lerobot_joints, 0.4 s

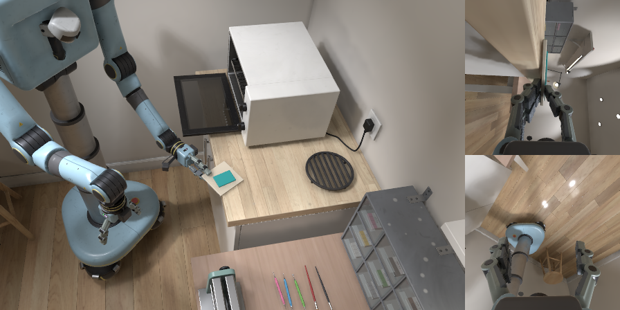R joints 28 0 79 0 -112 0, 499 -241 988, -10 0 -100, 0 -100 0, 104. L joints 10 -7 40 -13 38 92, 554 131 877, 99 -16 -4, 4 -1 100, 6. Torso joints 641. Camera 1052 -550 2026, -32 54 -77, 83 55 4
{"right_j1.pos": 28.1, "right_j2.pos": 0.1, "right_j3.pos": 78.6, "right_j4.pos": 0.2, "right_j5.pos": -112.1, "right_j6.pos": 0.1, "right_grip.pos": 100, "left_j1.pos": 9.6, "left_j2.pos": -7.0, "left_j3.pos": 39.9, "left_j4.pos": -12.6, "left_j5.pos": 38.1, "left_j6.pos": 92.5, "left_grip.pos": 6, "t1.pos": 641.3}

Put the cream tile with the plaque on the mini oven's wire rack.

{"right_j1.pos": 28.2, "right_j2.pos": 0.0, "right_j3.pos": 78.6, "right_j4.pos": 0.2, "right_j5.pos": -112.1, "right_j6.pos": 0.1, "right_grip.pos": 100, "left_j1.pos": 5.3, "left_j2.pos": -7.6, "left_j3.pos": 51.0, "left_j4.pos": -15.8, "left_j5.pos": 31.6, "left_j6.pos": 95.3, "left_grip.pos": 0, "t1.pos": 641.3}
